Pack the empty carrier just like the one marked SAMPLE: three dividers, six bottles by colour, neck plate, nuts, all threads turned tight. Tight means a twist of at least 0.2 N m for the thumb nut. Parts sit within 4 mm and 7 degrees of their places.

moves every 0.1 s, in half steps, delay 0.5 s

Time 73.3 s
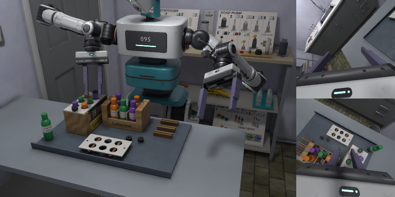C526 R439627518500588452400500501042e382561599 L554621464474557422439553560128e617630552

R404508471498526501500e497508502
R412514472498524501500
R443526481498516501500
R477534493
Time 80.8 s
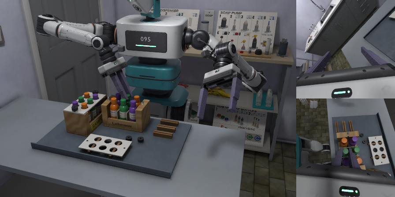C526 R476641538541587472443500418022e383570590 L554621464474557422439553560128e617630552

hold
hold
R500478500
R499452498
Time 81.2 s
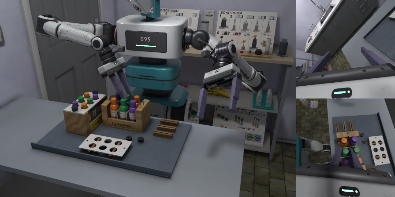C526 R476642538541587472443501418032e382571590 L554621464474557422439553560128e617630552

R495430489498498501500
R490422473498494501540
R481448446501490502540
R470482422501488502540e512508474
R465510411500488500540e513516468
R465526411500490500540e516526462
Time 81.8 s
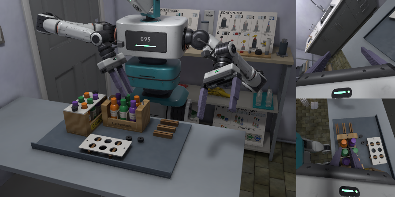C526 R476635538541587472443501418032e382569591 L554621464474557422439553560128e617630552

R465534411499492503540
R465534411499490503540
R464536412498490501540
R466542415498490501540
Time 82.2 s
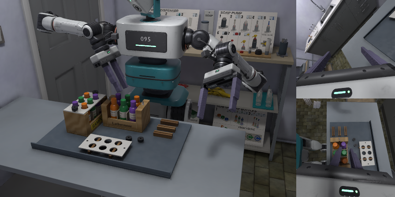C526 R471625524542587476450500414039e384567589 L554621464474557422439553560128e617630552

R469556425498490504540
R476572435498492504540
R482584452498494501540
R489588471498494501527
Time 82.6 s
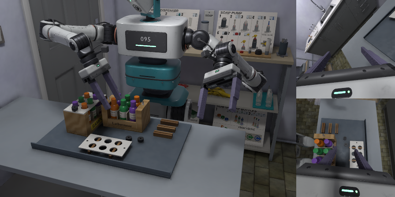C526 R463633504544588480457501410072e389574580 L554621464474557422439553559128e617630552

R493574485
R497552495
R500526500
R501508502
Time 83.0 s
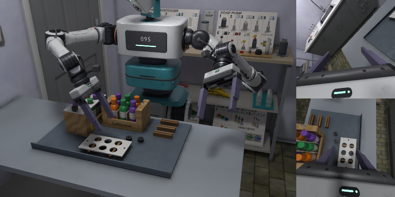C526 R458644490544588483463501407087e396583570 L554621464474557422439553559128e617630552

hold
hold
R499500498
hold
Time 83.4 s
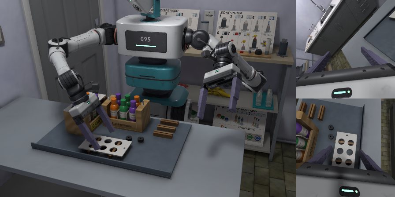C526 R456661486544588484466500406114e399592567 L554621464474557422439553560128e617630552

hold
hold
R501514502500498500500e502496496
R503528501e505504497
R503530501e503512498
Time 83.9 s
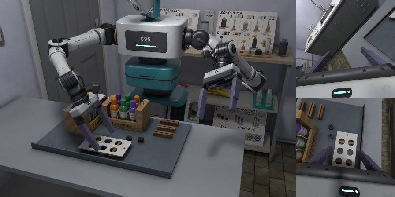C526 R456661486544588484466500406114e399593567 L554621464474557422439553560128e617630552

R501526502501500502460e503516498
R498516501501500502460e503508498
R500508500500500500460e500504500
R499502498499500498460
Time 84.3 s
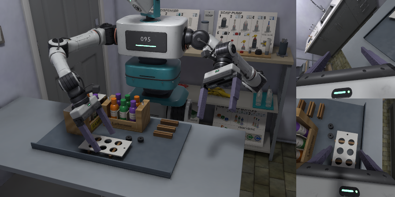C526 R456663486544588484467500406114e399592567 L554621464474557422439553560128e617630552

R500502500500500500490
R500502500500500500490
R500502500500500500490
hold
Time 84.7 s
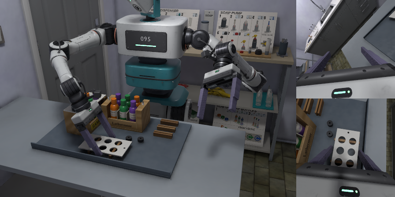C526 R456668486544589485467500406099e400595566 L554621464474557422439553560128e617630552

hold
hold
hold
R500480500
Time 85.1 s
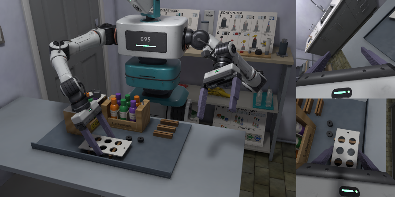C526 R456668486544589485467500406099e400595566 L554621464474557422439553560128e617630552

R501456502
R504426510
R508408521
R514404534
R519412549
R525428567
R531442580e469458541
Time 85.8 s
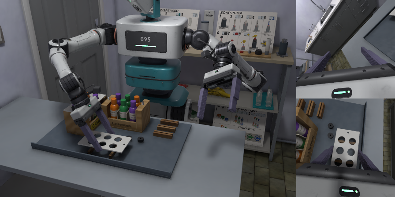C526 R457661487544589484467500406099e400593566 L554621464474557422439553560128e617630552

R533454588
R537464593
R538470594
R537474593502500499500
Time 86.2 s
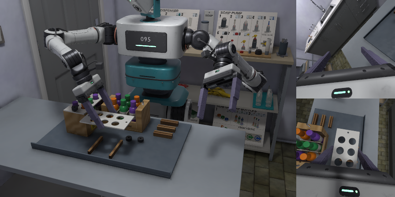C526 R460641496543589484466499406099e395582571 L554621464474557422439553560128e617630552

R531494584e484484531
R527518570e488494522
R517534542e492504510
R506538513e494516499
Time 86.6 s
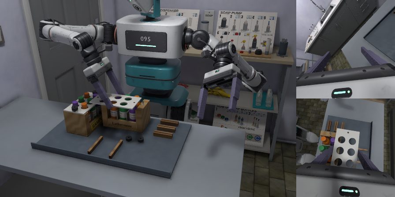C526 R468632516543589484466499406099e388574581 L554621464474557422439553560128e617630552

R501526502e498512497
hold
hold
hold
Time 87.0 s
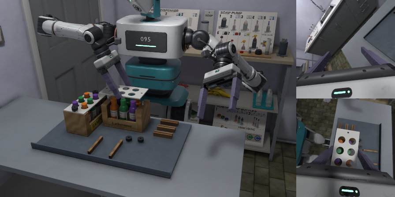C526 R474632533543589484466499406099e384571588 L554621464474557422439553560128e617630552

R501510497
R502520496
R501522497
R499520498
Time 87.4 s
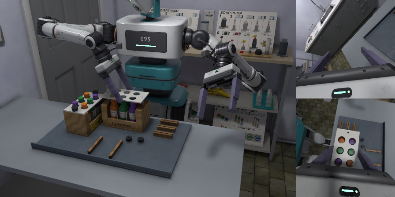C526 R474637533544589484466500406099e384573587 L554621464474557422439553560128e617630552

R500524500
R500526500
R500516500
hold
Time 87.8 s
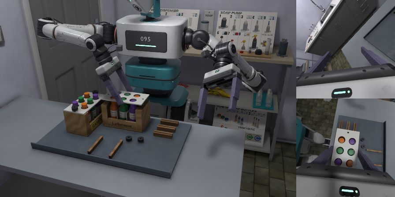C526 R475639533544589484466500406099e384573587 L554621464474557422439553560128e617630552

hold
R500500500500500500511
hold
hold
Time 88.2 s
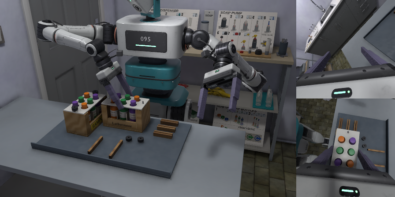C526 R475645533544589484466500406099e384576586 L554621464474557422439553560128e617630552

hold
hold
hold
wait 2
R500476500
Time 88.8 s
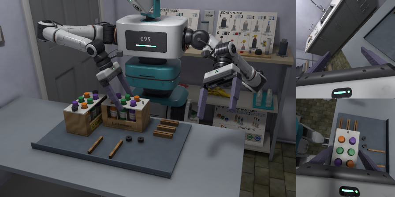C526 R475645533544589484466500406110e384576586 L554621464474557422439553560128e617630552

R500450496499498503460
R500434481502492511460
R504434462504488518460
R508462438506484525500e572458434
R510500418504482528460e589474421
R509530412505482530467e598492420
R508550415505482530500
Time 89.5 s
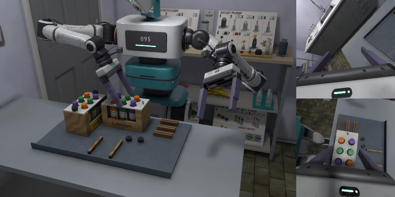C526 R474639532543589484467499406110e384574586 L554621464474557422439553560128e617630552

R507566425504482528500
R504582439501484525500
R500596458500488519500
R499600475500492514500
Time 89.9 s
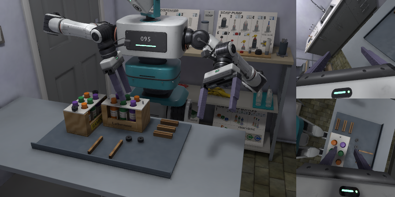C526 R476631519528596492478498402070e399566573 L554621464474557422439553559128e617630552

R497586488499496510500
R498560497499496506500
R499532498
hold
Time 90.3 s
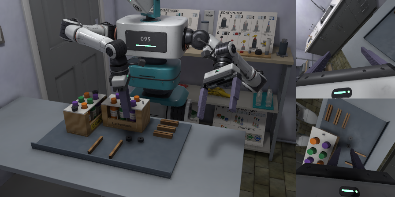C526 R478644503508600499492500400040e420571558 L554621464474557422439553559128e617630552

hold
hold
R498510501500502500500
R498522501
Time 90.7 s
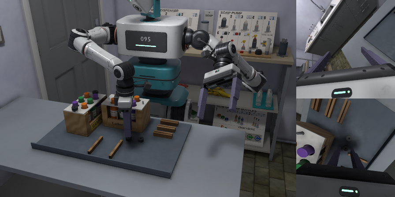C526 R477662500500600500497500400040e427580554 L554621464474557422439553560128e617630552

R500524500
R502520499500500500460
R500512500
R500506500
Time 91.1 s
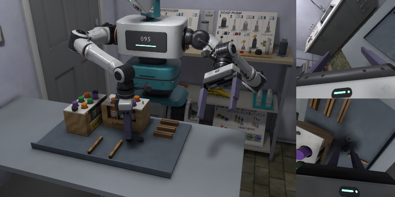C526 R477664500500600500497500400040e427581554 L554621464474557422439553560128e617630552

hold
hold
hold
hold
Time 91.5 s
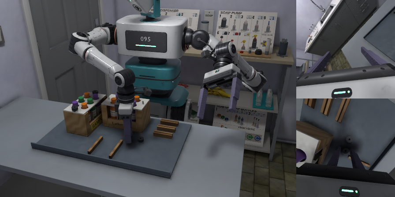C526 R477669500500600500496500400040e427583553 L554621464474557422439553560128e617630552

hold
R500478500500496500500
R501452502500492500500
R503424505501486502500
R505408511501478502500
R511410521500470500500e494448513
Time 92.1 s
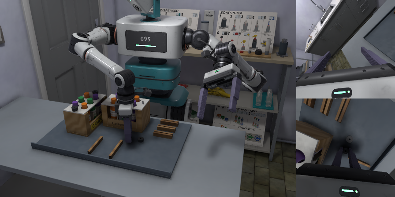C526 R477669500500600500496500400024e427583553 L554621464474557422439553560128e617630552

R517424532500466500500e495450515
R522438538500464500500e496464512
R524448542502464499500e495472510
R525452548502464499500e496474509
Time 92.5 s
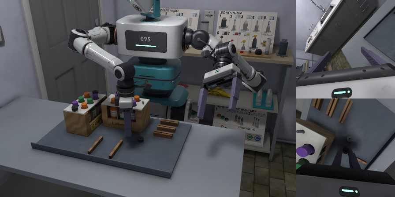C526 R478659500500600500503500400024e427578554 L554621464474557422439553560128e617630552

R527454551501464502500
R530454552501464502500
R530456552502464499500
R525464548502464499500
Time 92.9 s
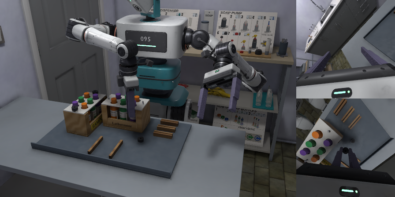C526 R481642507500600499528499404024e425568557 L554621464474557422439553560128e617630552

R522476543500468500500
R516506525500478500500
R506530510502482499500
R501526502503456501500
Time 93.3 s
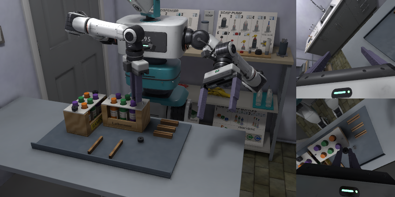C526 R487631518499600499554500416024e425562559 L554621464474557422439553560128e617630552

R499508498500422500500
R502500499500406500500e499516494
R500500500500404500500
R500500500498404501500
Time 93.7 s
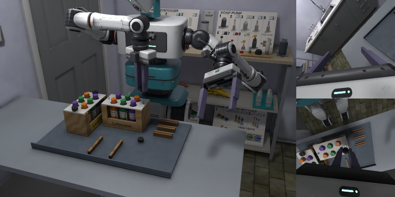C526 R492627526500600499572499430024e425560560 L554621464474557422439553560128e617630552

R500500500499404503500
R500500500501404502500
R500500500500410500500
R499500498500444500500
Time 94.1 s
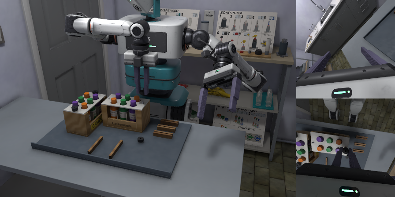C526 R492630527500600500597500475024e424565559 L554621464474557422439553560128e617630552

R500500500
hold
hold
R500518500500500500500e498500501
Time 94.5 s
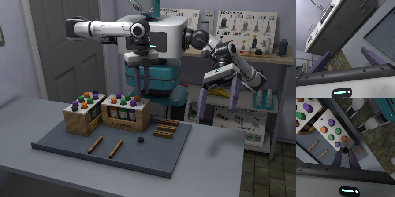C526 R492630527500600500588500547024e424569557 L554621464474557422439553560128e617630552

R500534500
R500534500
R500528500
R500522500
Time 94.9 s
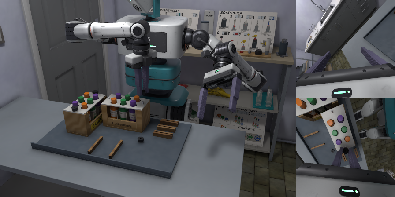C526 R492630527500600500574500567024e424571557 L554621464474557422439553560128e617630552

R500516500
R500514500
R500512500
R500508500
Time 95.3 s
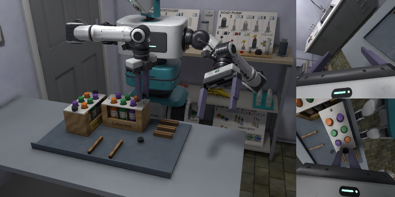C526 R492635527499600500574501567024e424572556 L554621464474557422439553560128e617630552

hold
hold
R500504500500544500500
R500504500500590500500
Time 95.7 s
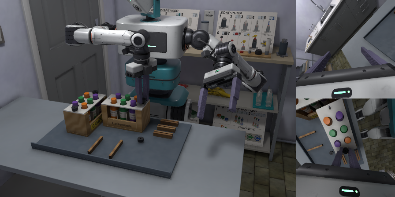C526 R492640527500600500574501567024e423574556 L554621464474557422439553560128e617630552

R500504500500606500500
R500504500500608500500
R500504500500608500500e503478505
R500504500500608500500
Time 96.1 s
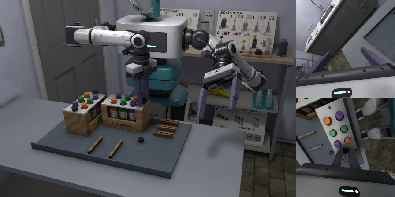C526 R492640527500600500577500564023e423575556 L554621464474557422439553560128e617630552

R499504498500610500500
R499504498500610500500
R497504499500608500500
R497504499500608500500
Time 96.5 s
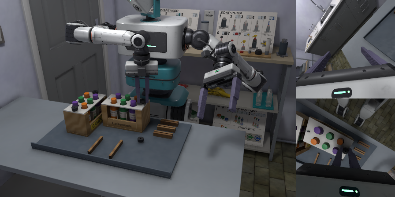C526 R492640527500600500599500489023e424572556 L554621464474557422439553560128e617630552

R497504499500608500500e505474508
R498504501500608500500
R498504501498608501500
R498504501499608503500
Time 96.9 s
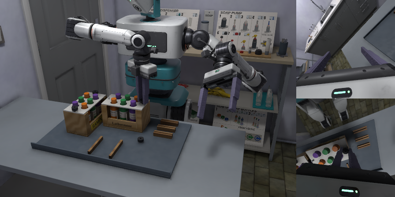C526 R492640527499600500559501420023e424568557 L554621464474557422439553560128e617630552

R498504501501608502500
R498504501500610500500
R498504501500610500500e512470511
R498504501500608500500
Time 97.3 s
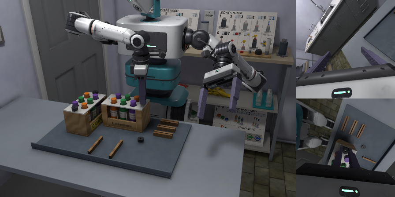C526 R492640527500600500482500402023e425563559 L554621464474557422439553560128e617630552

R499504503500608500500
R499504503500608500500
R499504503500608500500
R499504503500608500500e526468515
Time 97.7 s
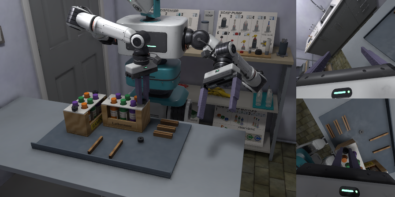C526 R492640527500600500415500447023e427558561 L554621464474557422439553560128e617630552

R499504503500608500500
R499504503501608502500
R499504503501608502500
R501504502500600500510
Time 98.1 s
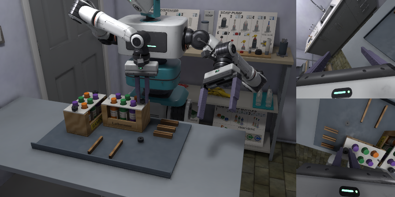C526 R492640527500600500403500526023e430551564 L554621464474557422439553560128e617630552

R501504502500562500507
R501504502500522500500
hold
R500500500
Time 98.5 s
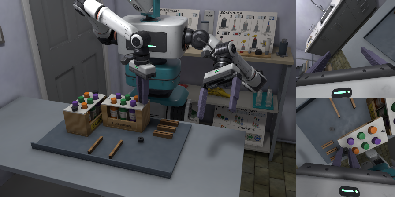C526 R492640527500600500453500588023e436545567 L554621464474557422439553560128e617630552

hold
hold
hold
hold
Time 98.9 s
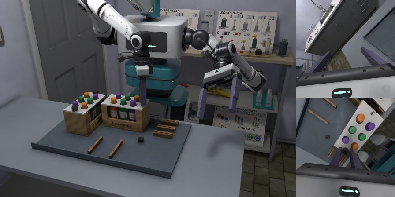C526 R492641527500600500489500599030e439541569 L554621464474557422439553560128e617630552

R500500500500454500500
R500500500501408502500
R499500498501394502500
R499500498500394500500
R500500500502392499500
R500500500502392499500e480526487
R500500500500394500500
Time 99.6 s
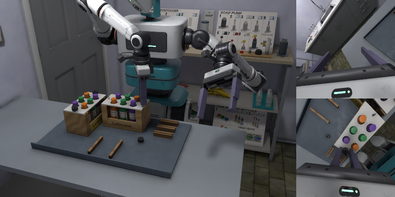C526 R493641527500600500475500597030e438542569 L554621464474557422439553560128e617630552

R500498500500392500500
R500500500500392500500
R500500500499394498500
R500500500500392500500
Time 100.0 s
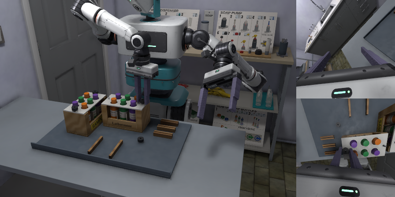C526 R492641527499600500412499548030e432549564 L554621464474557422439553560128e617630552

R500500500500392500500
R500500500502394499500e491522494
R500500500500394500500
R500498500500392500500
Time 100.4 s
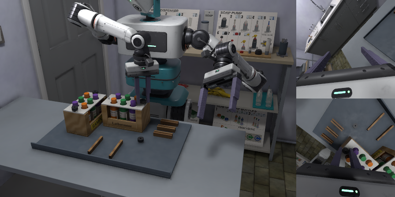C526 R492640527499600500405499467030e429555562 L554621464474557422439553560128e617630552

R500500500500392500500
R499500498500392500500
R500500500501392502500
R500500500500392500500e499516494
